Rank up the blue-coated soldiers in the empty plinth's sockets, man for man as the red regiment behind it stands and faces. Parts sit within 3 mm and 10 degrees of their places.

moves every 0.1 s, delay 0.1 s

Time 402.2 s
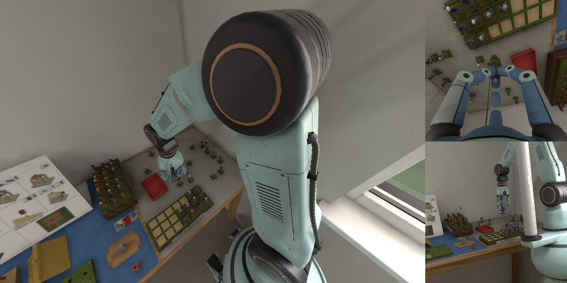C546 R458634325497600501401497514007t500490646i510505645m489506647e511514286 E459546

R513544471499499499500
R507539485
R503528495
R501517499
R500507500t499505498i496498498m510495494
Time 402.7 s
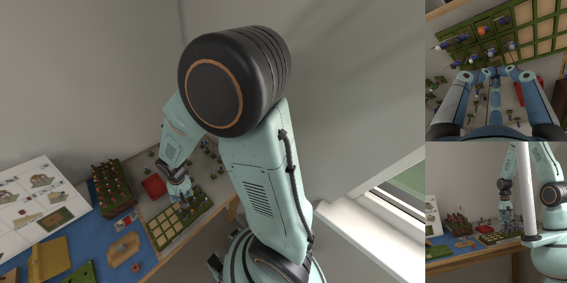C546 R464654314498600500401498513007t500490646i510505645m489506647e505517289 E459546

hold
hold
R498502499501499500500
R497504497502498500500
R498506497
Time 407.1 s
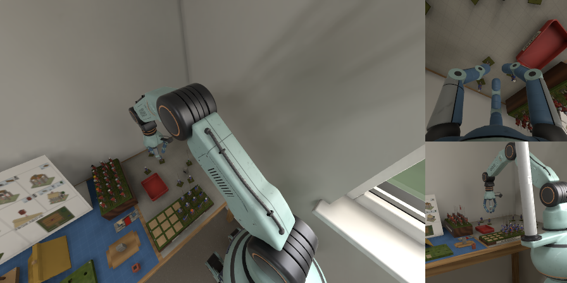C546 R425647369501600499436500423026t500479646i518510646m482510647e484544314 E459546

R489513515501492501500
R496505505
hold
hold
R499505500
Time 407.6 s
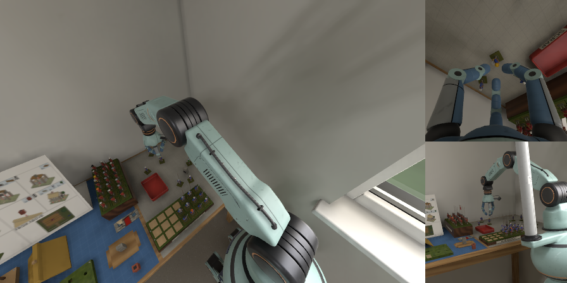C546 R421652375500600500444500417026t500479646i518510646m482510647e479556320 E459546

R498512500
R498521499
R499525499
R500521500
R501514500
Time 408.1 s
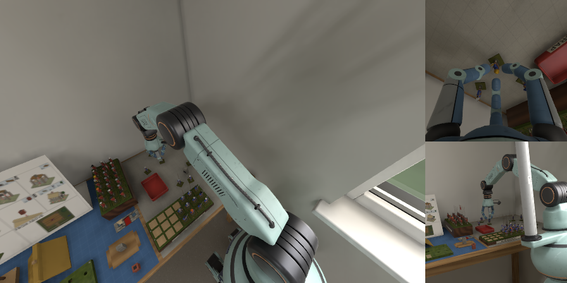C546 R420662375500600500444500417026t500479646i518510646m482510647e477561321 E459546

R500507500
hold
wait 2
Rt500504500i496498500m505497500
hold
Rt500504500i496498500m505497500
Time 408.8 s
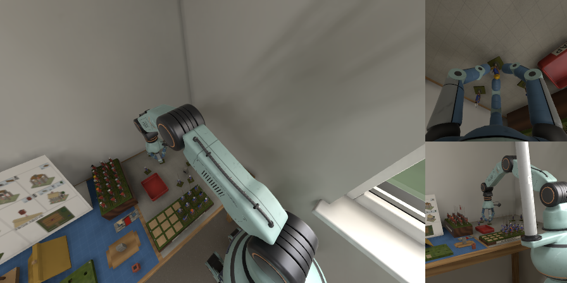C546 R420664375500600500444500417022t500481646i517509647m484509647e476562321 E459546

Rt500505500i496498500m505497499
Ri496498500m505497499
Rt500504500i496498500m505497500
Rt500505500i496498500
Rt500503500i499500500m499500500
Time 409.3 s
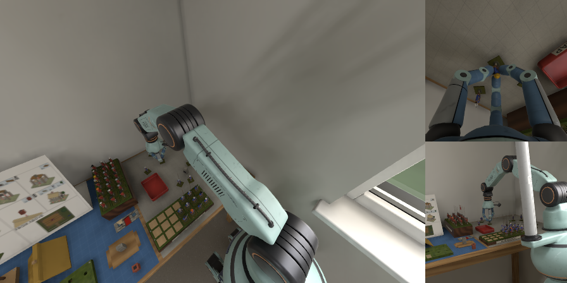C546 R420664375500600500444500417010t500486647i512507647m490506647e476561321 E459546

Rt500502498i495497497m504498497
Rt500505496i491495494m509495494
R500499500i491494495
R500497500m508497496
R500494500
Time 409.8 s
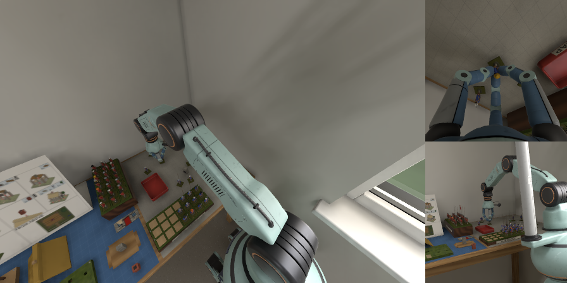C546 R420663375500600500444500417007t500488645i511506646m491504646e477561321 E459546

R500491500
R500492500m508499496
R500496500t500504499i491495495
hold
hold
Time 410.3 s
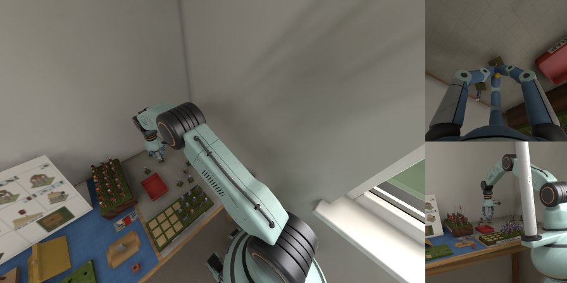C546 R420660375500600500444500417007t500489645i511506647m492504646e477560321 E459546

hold
R500491501
R500480500500501500500
R503464494500505500500
R506451486500512500500
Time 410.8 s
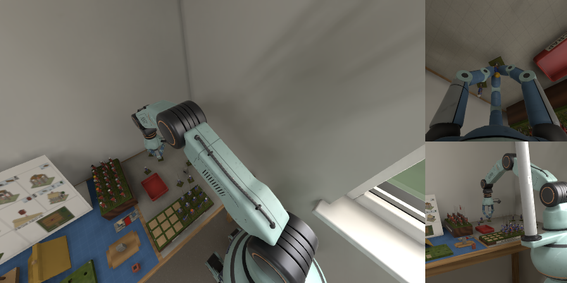C546 R420656375500600500444500417006t500489646i511506647m492504645e478558320 E459546

R511447476501522499500m508500497
R516451466500531499500
R519464460500537499500
R520480457500540498500
R520492456499541498500
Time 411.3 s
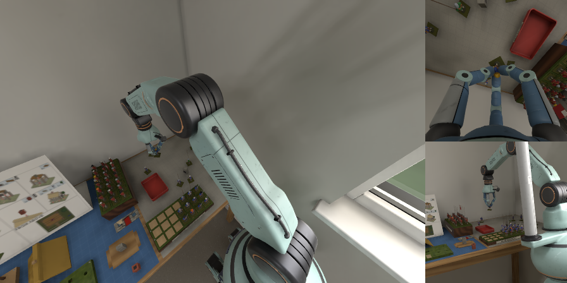C546 R427631360500600501413501451007t500489646i512506647m492505646e488535307 E459546

R520498457499541498500
R521500457498542498500
R521501457498541499500
R521501457499541499500
R520500457499541499500
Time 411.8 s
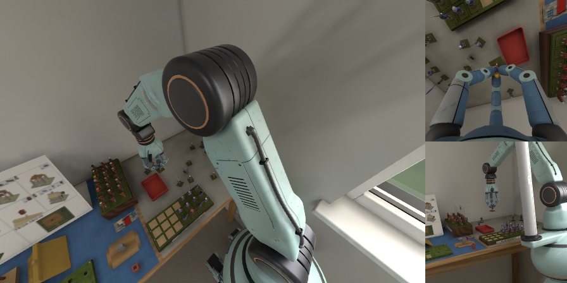C546 R439629336502600498404502527007t500489646i512506647m492505646e498522294 E459546

R520500457498541499500
R520500457498540499500
R521500457498541499500
R521501457498541500500
R521507457498541500500
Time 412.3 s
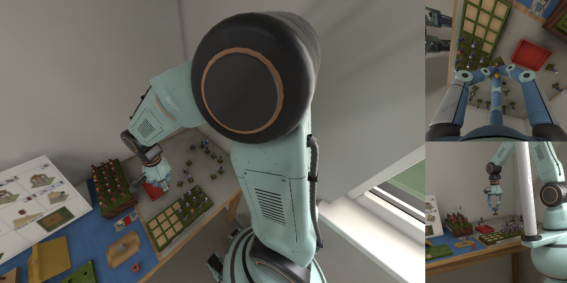C546 R450629312500600495450504587007t500489646i512506647m492505646e510513283 E459546

R520515457498541500500
R518528462499537500500
R516538468499531500500
R510542478499521500500
R505540488499512500500
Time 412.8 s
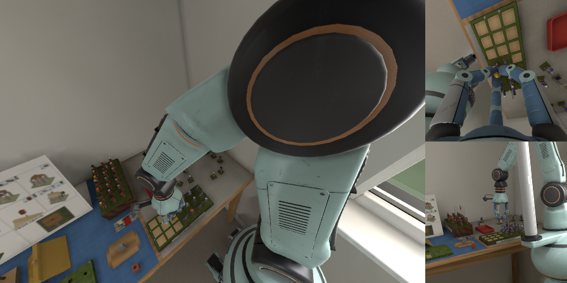C546 R461643290495600495522506597007t500489646i512506647m492505646e512512278 E459546

R502529496
R501517499
R501507500
R500502500500501501500t500502499i490495494m507500497
R500500500
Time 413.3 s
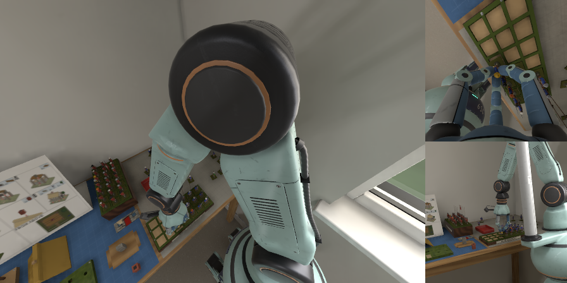C546 R462655287495600494529507596007t500489646i512506647m492505646e504515281 E459546

R500500500500500500500
hold
R499502499500502499500
R498504499501503498500
R499505499501502498500
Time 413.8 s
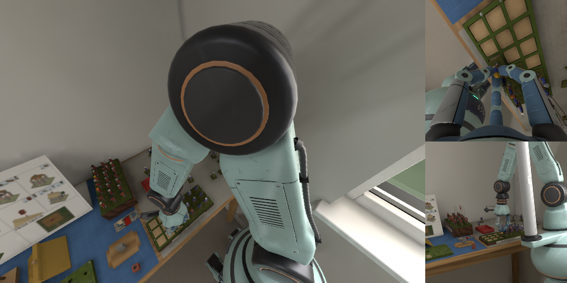C546 R462655287495600494531507595007t500489646i511506646m492505646e503515281 E459546

R500506500
R501505500
R501504500
R501503500
R501503500
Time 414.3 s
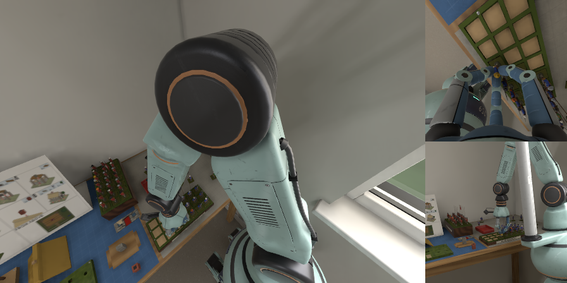C546 R462658287496600495532506594007t500489646i511506646m492505646e500517282 E459546

R500504500
hold
R499502500
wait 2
Ri493496496m506499497
Rt500501500i497499499m502500499
Rt500499500i501500500m499501500
Rt500497500i503501500m497502500
Rt500495500i504502500m496503500
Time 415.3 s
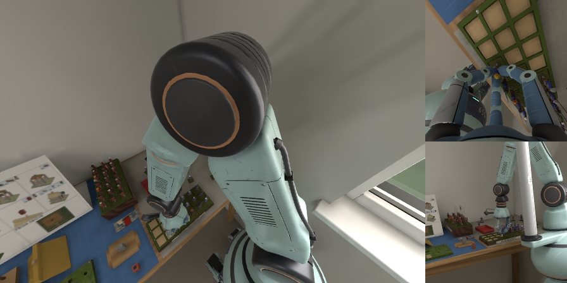C546 R462659287496600495532506594008t500488646i512507646m491505646e499517283 E459546

Rt500487500i511506500m488507500
Ri508505501
Rt500493501i506503501m492504501
hold
hold
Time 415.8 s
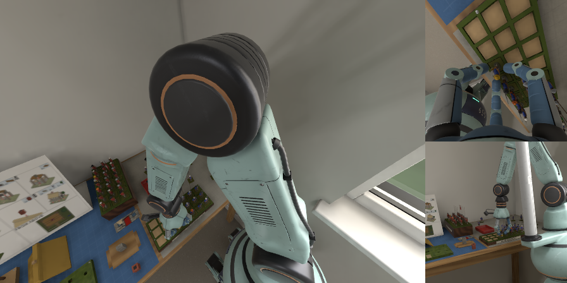C546 R462660287496600495532506594032t500475646i521512647m480512646e499518283 E459546

R500499500
R500492500
R500483500
R501468501
R500455505500498500500
R497449516500493500500
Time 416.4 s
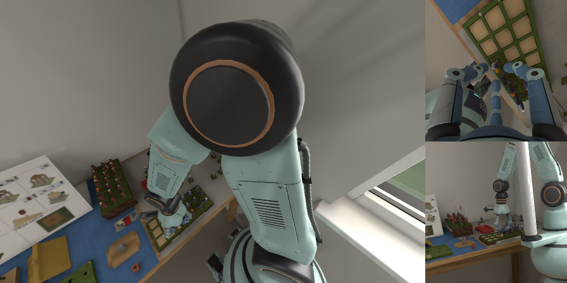C546 R462649288496600495532506595033t500476647i521512647m479512647e512512278 E459546

R495450530500487499500
R492460545501481499500
R490474556502476499500
R490491561502474499500
R490504563503473499500
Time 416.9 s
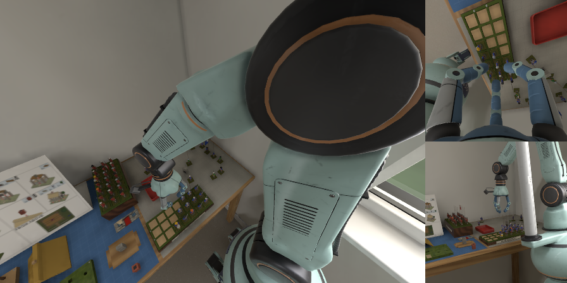C546 R458628309498600496500504600033t500476647i521512647m479512647e517511280 E459546

R490517560503474499500
R491524554503477500500
R494523540502483500500
R497516525502489500500
R499509512
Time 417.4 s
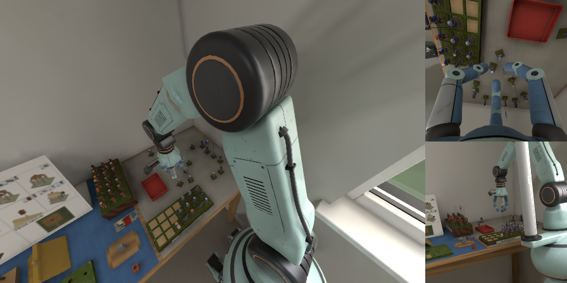C546 R454636335500600499463501593033t500476647i521512647m479512647e506518292 E459546

R500503503501498500500
R500501500
hold
hold
hold
R499504500500501500500t500503499i497498499m503498499
